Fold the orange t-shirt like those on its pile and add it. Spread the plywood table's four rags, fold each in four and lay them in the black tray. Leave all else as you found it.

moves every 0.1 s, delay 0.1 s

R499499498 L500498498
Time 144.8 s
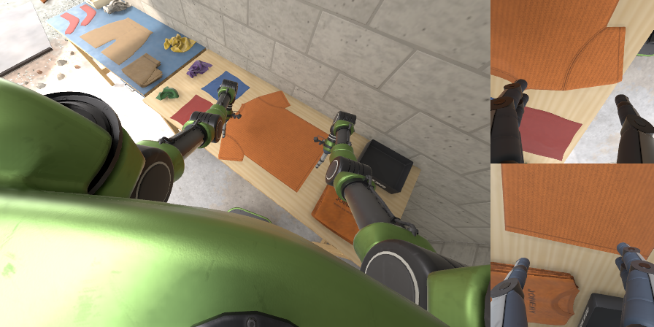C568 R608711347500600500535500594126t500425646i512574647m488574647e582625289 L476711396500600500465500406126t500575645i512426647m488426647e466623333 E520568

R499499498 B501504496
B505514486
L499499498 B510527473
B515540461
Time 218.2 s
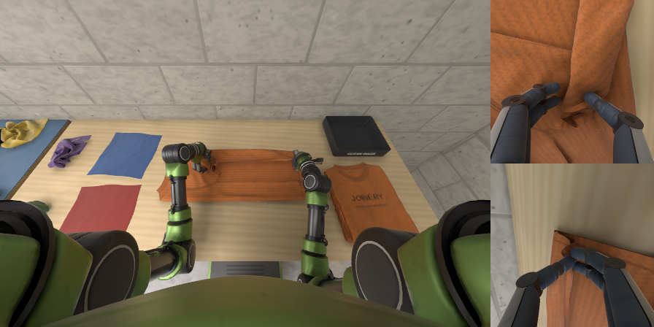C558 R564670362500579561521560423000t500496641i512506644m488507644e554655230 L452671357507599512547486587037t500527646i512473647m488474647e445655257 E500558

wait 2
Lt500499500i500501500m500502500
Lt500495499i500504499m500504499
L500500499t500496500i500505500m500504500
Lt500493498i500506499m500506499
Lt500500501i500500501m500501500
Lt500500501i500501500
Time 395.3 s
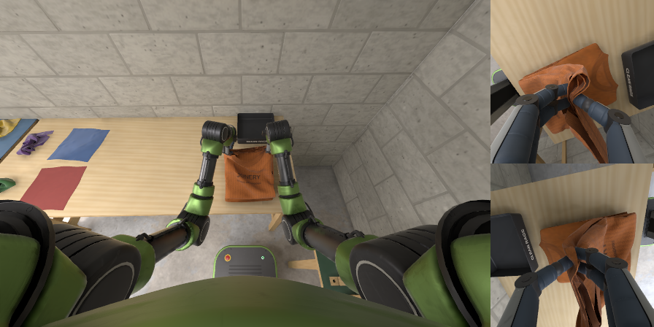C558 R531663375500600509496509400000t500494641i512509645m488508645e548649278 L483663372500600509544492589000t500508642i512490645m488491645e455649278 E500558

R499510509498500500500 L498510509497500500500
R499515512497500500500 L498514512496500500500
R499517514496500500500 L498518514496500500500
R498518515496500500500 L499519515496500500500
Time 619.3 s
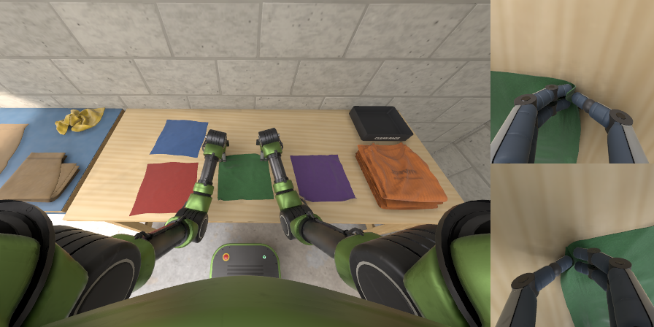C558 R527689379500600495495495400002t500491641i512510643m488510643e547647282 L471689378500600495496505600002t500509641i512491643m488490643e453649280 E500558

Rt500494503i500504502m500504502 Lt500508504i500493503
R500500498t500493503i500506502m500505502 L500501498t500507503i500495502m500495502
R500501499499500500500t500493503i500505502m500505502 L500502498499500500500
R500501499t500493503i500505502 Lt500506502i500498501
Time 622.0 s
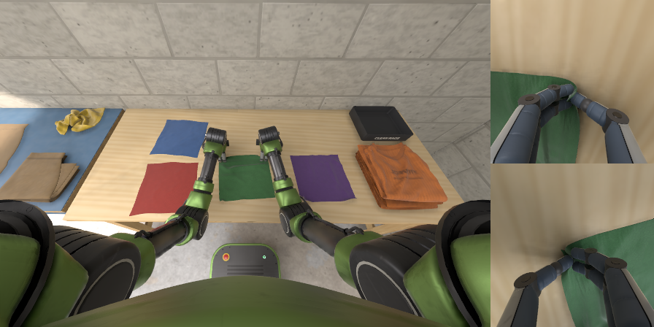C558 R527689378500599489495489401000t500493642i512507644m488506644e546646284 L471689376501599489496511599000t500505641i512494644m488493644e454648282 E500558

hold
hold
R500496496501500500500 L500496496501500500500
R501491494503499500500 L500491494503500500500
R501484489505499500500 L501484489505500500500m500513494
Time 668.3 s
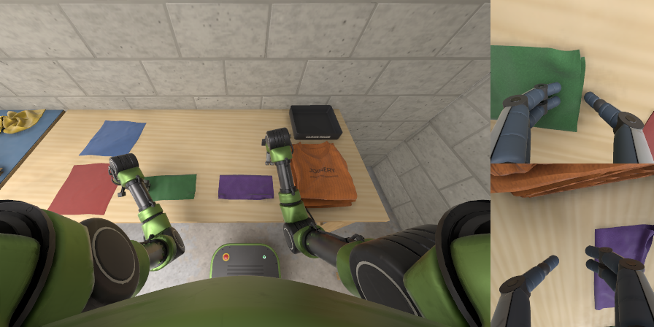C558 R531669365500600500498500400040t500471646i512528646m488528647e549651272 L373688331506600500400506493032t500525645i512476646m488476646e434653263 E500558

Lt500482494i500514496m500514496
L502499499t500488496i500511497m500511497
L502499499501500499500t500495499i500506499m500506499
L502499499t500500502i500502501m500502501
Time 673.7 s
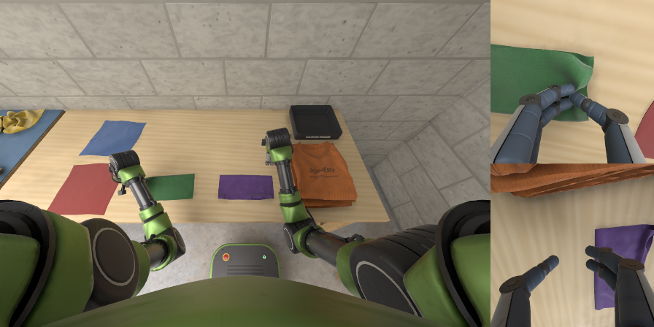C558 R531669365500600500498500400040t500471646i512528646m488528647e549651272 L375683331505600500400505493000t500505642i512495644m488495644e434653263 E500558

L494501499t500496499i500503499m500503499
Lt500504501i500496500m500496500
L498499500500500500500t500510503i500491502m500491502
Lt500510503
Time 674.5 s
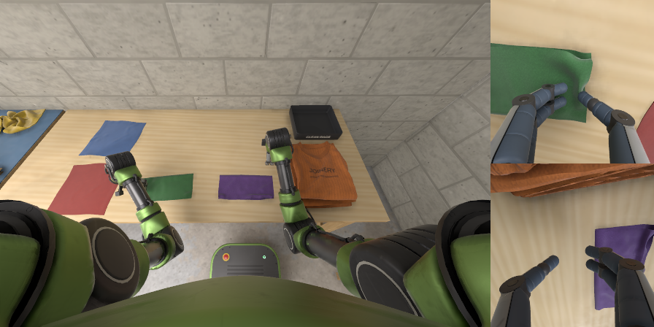C558 R531669365500600500498500400040t500471646i512528646m488528647e550651272 L372685331507600501400507493017t500518646i512483647m488484647e433653264 E500558

L499498500t500505500i500495500m500494500
L499498500t500503500i500497500m500497500
Lt500505500i500495500m500495500
L500498499m500497500
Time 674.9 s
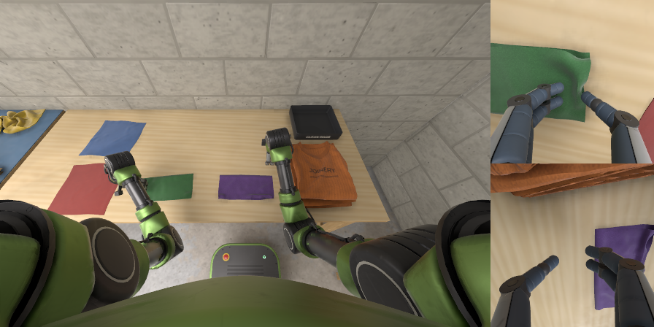C558 R531669365500600500498500400040t500471646i512528646m488528647e550651272 L372685331507600501400507493027t500523646i512479647m488478647e433653264 E500558

L500497499t500506500i500494500m500494500
Lt500503500i500497500m500497500
L500497499t500505500i500495500m500494500
L500497499t500503500m500497500
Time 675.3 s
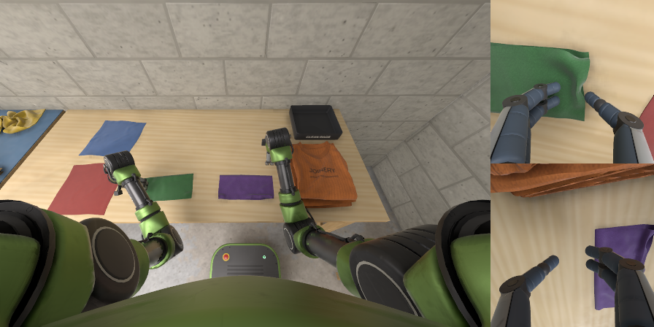C558 R531669365500600500498500400040t500471646i512528646m488528647e550651272 L372684331507600501400507493038t500528646i512473647m488473647e432653264 E500558

Lt500504500i500495500m500496500
L500498500
Lm500498500
hold
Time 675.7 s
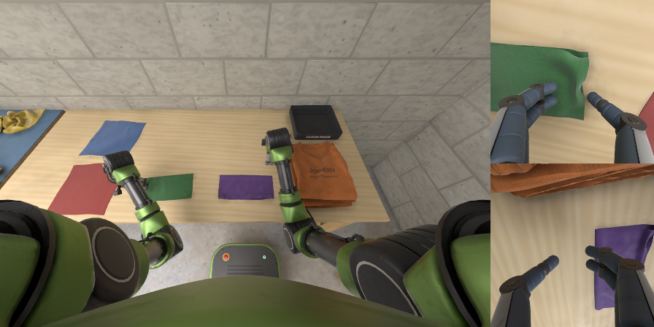C558 R531669365500600500498500400040t500471646i512528646m488528647e550651272 L371684331507600501400507493047t500532646i512468647m488469647e432653265 E500558

hold
L500500500
L499501501
L498504503
L498506504
L499508503
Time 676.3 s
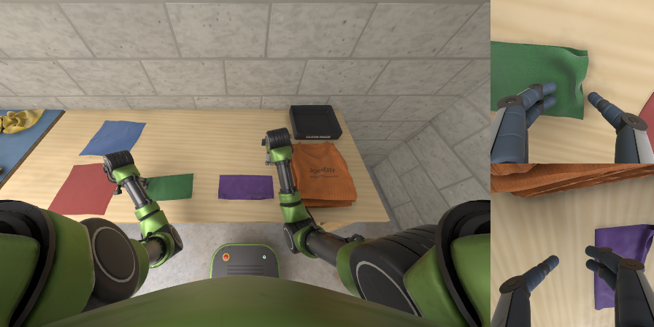C558 R531669365500600500498500400040t500471646i512528646m488528647e550651272 L371684332507600501400507493047t500533646i512468647m488469647e432652265 E500558

L499509502
L500508501500500500500
L500507500
hold
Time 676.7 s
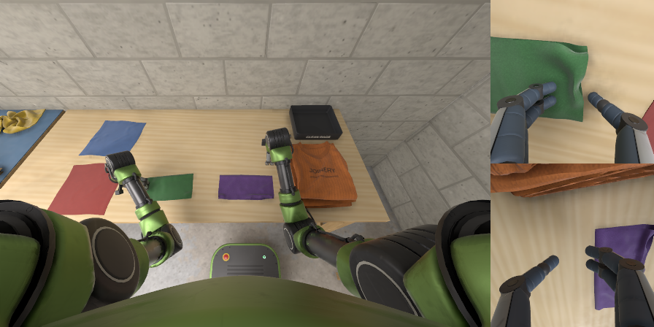C558 R531669365500600500498500400040t500471646i512528646m488528647e550651272 L370687333507600501401507493047t500533646i512468647m488469647e432652265 E500558

L501503499
Lt500501500
hold
hold
Lt500498500i500503499m500502499
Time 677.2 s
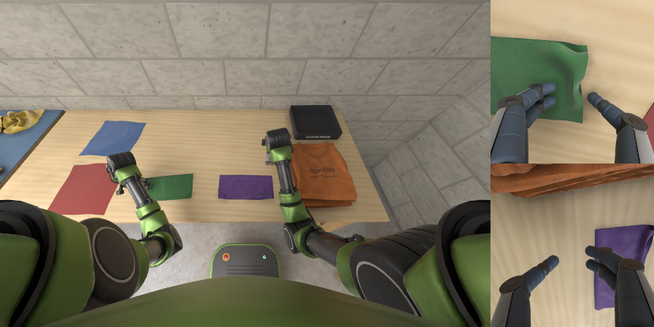C558 R531669365500600500498500400040t500471646i512528646m488528647e549651272 L370688333507600501400507493047t500532645i512468647m488469647e432652265 E500558

L502502499500500500500t500494499i500506499m500505499
Lt500487497i500511498m500510498
L503502499t500485497i500511498m500511498
L503501499t500482494i500514496m500515496
L503500499t500505502i500498501m500497501
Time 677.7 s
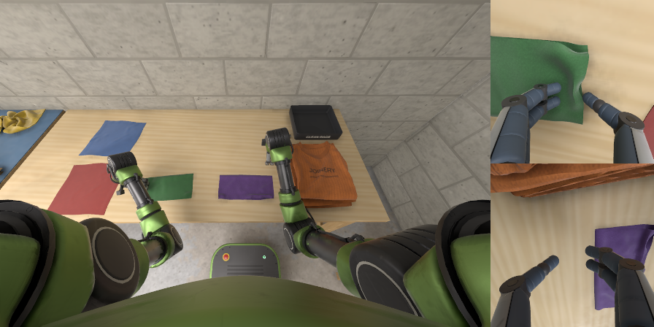C558 R531669365500600500498500400040t500471646i512528646m488528647e550651272 L370688333506600500400506493028t500522643i512477645m488477645e432653265 E500558

Lt500510504i500494502
L502499499500500499500t500510505i500493503m500493503
L502500499t500506503
Lt500503502i500501501m500502501
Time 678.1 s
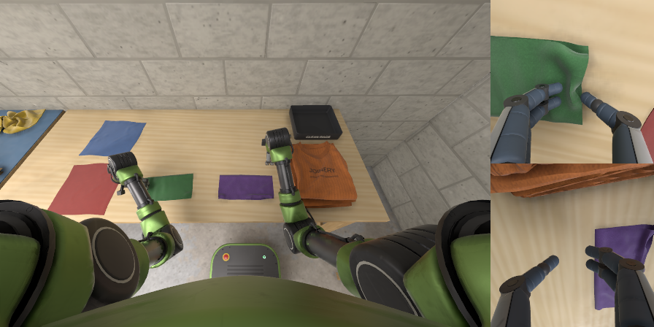C558 R531669365500600500498500400040t500471646i512528646m488528647e549651272 L371688333507600501400507493029t500522644i512476646m488475646e432653265 E500558

L501502500500500499500t500499500i500503500m500502500
L502502499t500493498i500507498m500506498
Lt500487496i500511497m500510497
L503502499500500498500t500483494i500514496m500513496
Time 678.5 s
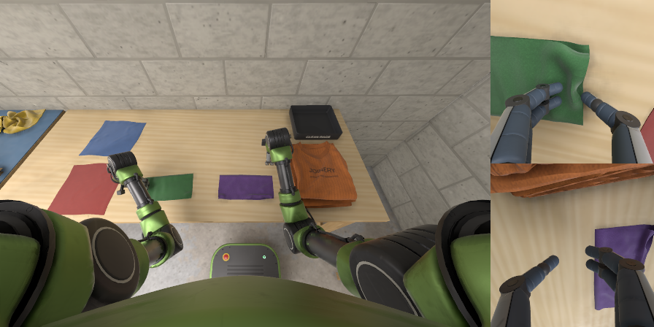C558 R531669365500600500498500400040t500471646i512528646m488528647e549651272 L371688333507600501400507493026t500521644i512478646m488478646e432653265 E500558

Lt500482492i500515495m500515495
L502500499t500488495m500511497
L501500499500500499500t500497500i500505499m500504500
L501500499t500501502i500501501m500501501
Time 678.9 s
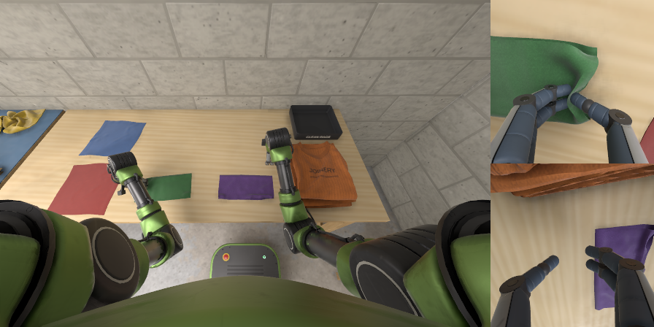C558 R531669365500600500498500400040t500471646i512528646m488528647e550651272 L372689333509600500401509493000t500506639i512490643m488490643e432653265 E500558

L501500500500500499500t500503503i500499502m500499502
Lt500504503m500498502
Li500498501m500497501
L501500499t500503502i500498501m500497501
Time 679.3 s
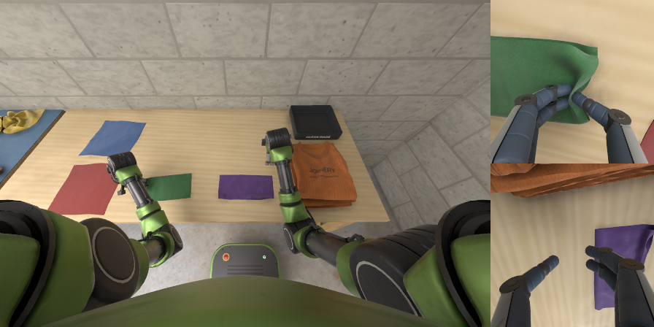C558 R531669365500600500498500400040t500471646i512528646m488528647e549651272 L372688333510600500401510493002t500508642i512490644m488489645e432652265 E500558

Lt500504502
Li500498501m500498501
Lt500504502i500498501m500498501
Lt500504502i500498501
L501501499t500505502i500498501m500498501
L501501499501500499500t500506502i500498501m500499501
Li500498501
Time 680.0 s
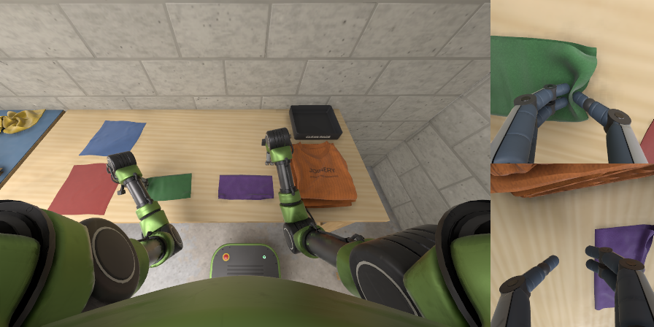C558 R531669365500600500498500400040t500471646i512528646m488528647e549651272 L372688333510600500401510493005t500510643i512488646m488486646e432652265 E500558

L501502499500500498500m500499500
L502502499500500498500t500500501i500502499m500502499
Lt500495499i500506498m500506498
Lt500491497i500509497m500509497
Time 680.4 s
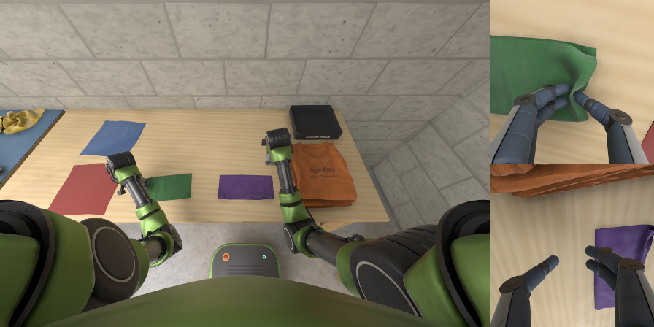C558 R531669365500600500498500400040t500471646i512528646m488528647e549651272 L372688333511599501401511493008t500511643i512487646m488486646e431652266 E500558

Li500508497
Lt500496499i500505499m500505499
Lt500494498i500507498m500506498
L501501499
L502501499t500487493i500512495m500511495
Lt500486493i500513495m500512495
Lt500483491i500515493m500515494
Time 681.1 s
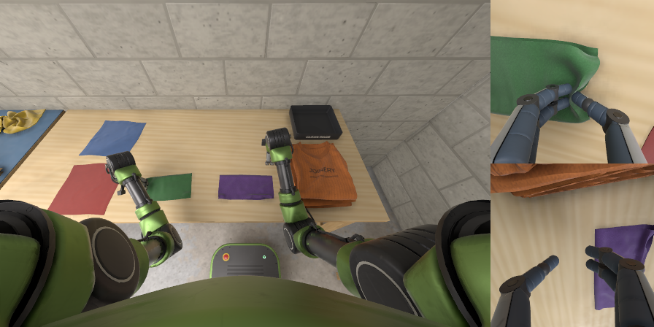C558 R531669365500600500498500400040t500471646i512528646m488528647e549651272 L373688333512599501401512493000t500507643i512491645m488490645e431652266 E500558

L502501499t500482490i500516492m500515493
hold
Lm500515493
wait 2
L502498500
L502495500
L504491499
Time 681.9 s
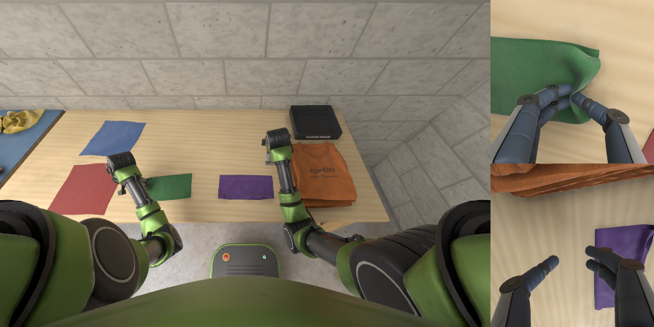C558 R531669365500600500498500400040t500471646i512528646m488528647e549651272 L373688333512599501401512493000t500507643i512491645m488491645e432652265 E500558

L506487499
L508484499500500503500
L510483499500500507500
L511484499499500509500
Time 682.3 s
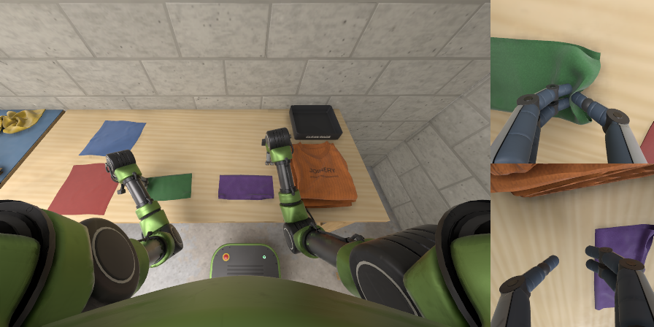C558 R531669365500600500498500400040t500471646i512528646m488528647e550651272 L375685333511599501401511493000t500507643i512491645m488492645e432652265 E500558

L512484499499500510500
L511487500499500508500
L509489499500500506500
L506493499500500504500
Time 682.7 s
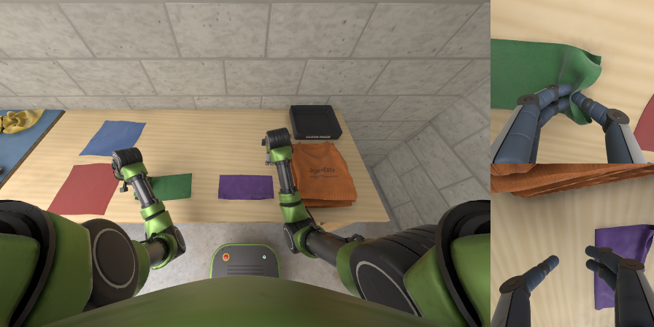C558 R531669365500600500498500400040t500471646i512528646m488528647e549651272 L378680333502600500400502493000t500507643i512491645m488492645e435653264 E500558

hold
hold
hold
hold
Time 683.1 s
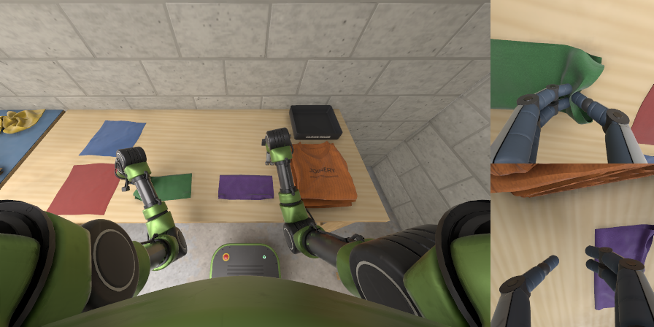C558 R531669365500600500498500400040t500471646i512528646m488528647e550651272 L379679333498600500400498493000t500507643i512491645m488492645e436653263 E500558

L503496500500500502500
L506493500500500504500
L511488501499500507500
L516485501499500509500
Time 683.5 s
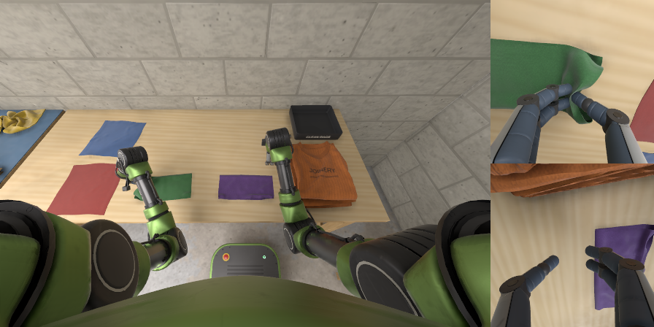C558 R531669365500600500498500400040t500471646i512528646m488528647e550651272 L380677333495600500400495493000t500507643i512491645m488492645e437654263 E500558

L520484502499499511500
L522484502499499511500
L523486502499499511500
L524488502499499511500
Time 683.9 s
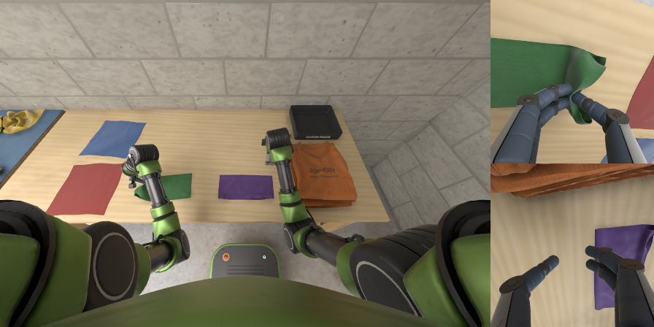C558 R531669365500600500498500400040t500471646i512528646m488528647e549651272 L385673334485599499402484492000t500507643i512491645m488492645e439654262 E500558

L525490503499499510500
L526492503500500510500
L527494503500500509500
L527497503499499509500
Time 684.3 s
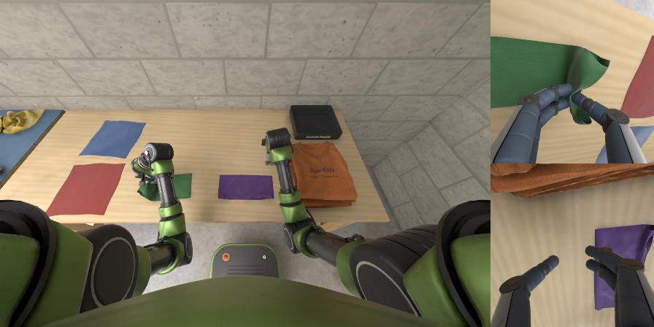C558 R531669365500600500498500400040t500471646i512528646m488528647e549651272 L393670335473596498404473492000t500507643i512491645m488492645e442654260 E500558

L526501503499499509500
L526505503499499509500
L525509502499499508500
L524511502499499508500
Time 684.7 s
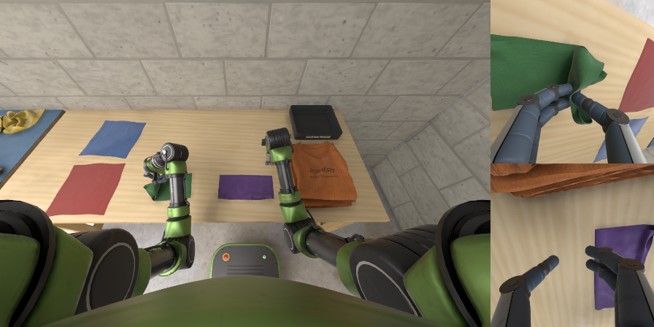C558 R531669365500600500498500400040t500471646i512528646m488528647e549651272 L401671336464593497407464491000t500507643i512491645m488492645e444655259 E500558

L523512502500499507500
L523514502500499507500
L522515502500500506500
L521516502499500505500
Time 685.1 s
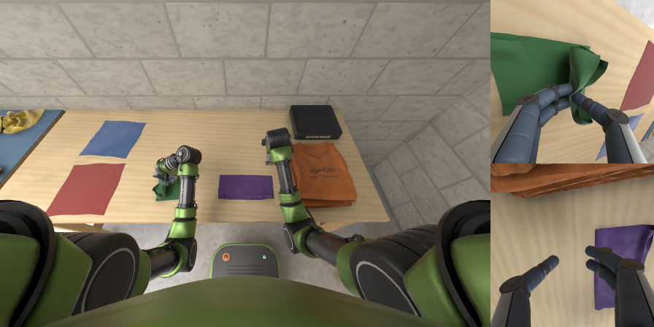C558 R531669365500600500498500400040t500471646i512528646m488528647e549651272 L409675337456590496411455490000t500507643i512491645m488492645e446655258 E500558

L520517502499500504500
L518518501499500504500
L515516501500500504500
L511513500
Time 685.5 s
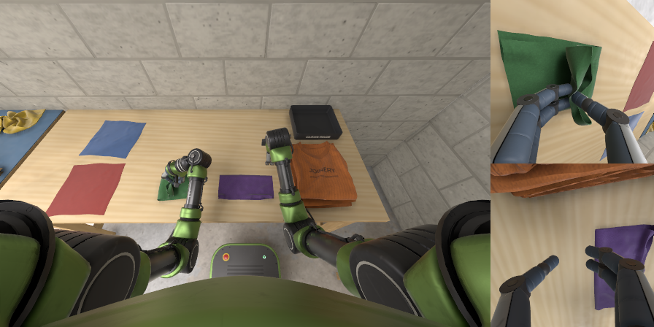C558 R531669365500600500498500400040t500471646i512528646m488528647e549651272 L414680338452588495413452491000t500507643i512491645m488492645e447655258 E500558

L507508500
hold
hold
hold
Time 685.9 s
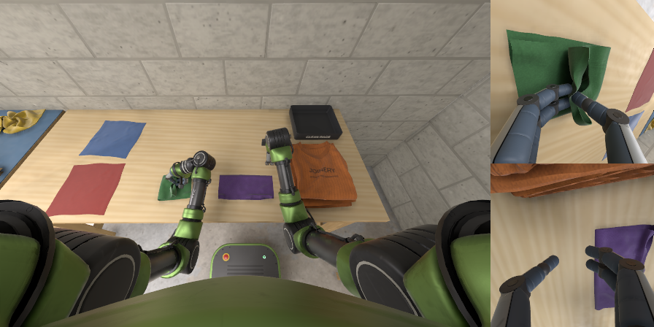C558 R531669365500600500498500400040t500471646i512528646m488528647e549651272 L416683338450587495414450491000t500507643i512491645m488492645e447655258 E500558

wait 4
L499500499
hold
hold
hold
L503500499500500501500
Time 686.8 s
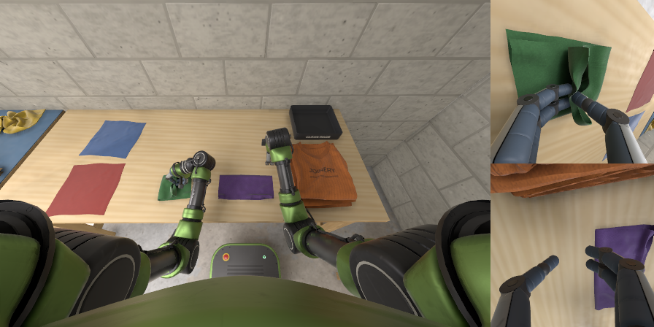C558 R531669365500600500498500400040t500471646i512528646m488528647e549651272 L416683338450587495414450491000t500507643i512491645m488492645e447655258 E500558

L506500499500500502500
L511501500500500503500
L515502501500500503500
L518502501499500504500
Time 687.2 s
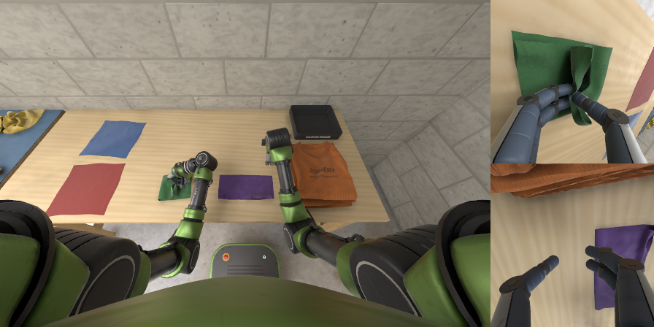C558 R531669365500600500498500400040t500471646i512528646m488528647e549651272 L418683338449586495415448491000t500507643i512491645m488492645e448655258 E500558

L518502501499500504500
L516502501
L512502501500500502500
L508501500
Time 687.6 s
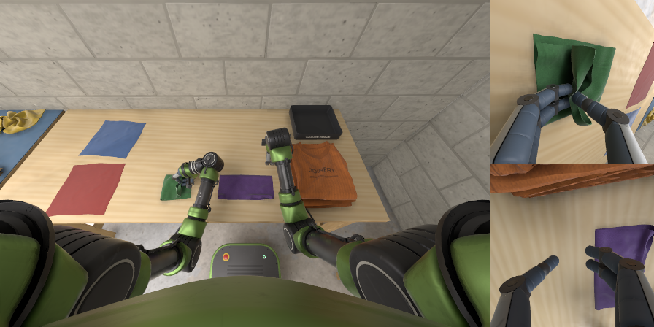C558 R531669365500600500498500400040t500471646i512528646m488528647e549651272 L423684339445584494417445491000t500507643i512491645m488492645e449655259 E500558

hold
hold
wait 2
L500499499500500499500
L501499499500500498500t500484492i500514494m500512495
